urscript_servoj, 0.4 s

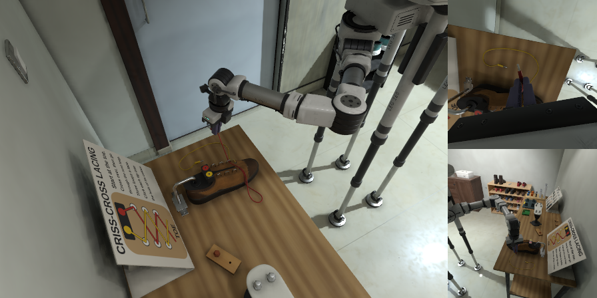R joints -53 94 87 105 88 83 10, 763 -16 933, 13 -9 -99, -88 -47 -7, 6. Torso joints 634. Camera 981 686 1734, -20 -59 -78, -92 39 -6
servoj([-0.9252, 1.6408, 1.5247, 1.8264, 1.5359, 1.4474, 0.1779])
rq_move(242)
set_torso([0.634])

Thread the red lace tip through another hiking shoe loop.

servoj([-0.9717, 1.7539, 1.3590, 1.9849, 1.4915, 1.4664, -0.3154])
rq_move(255)
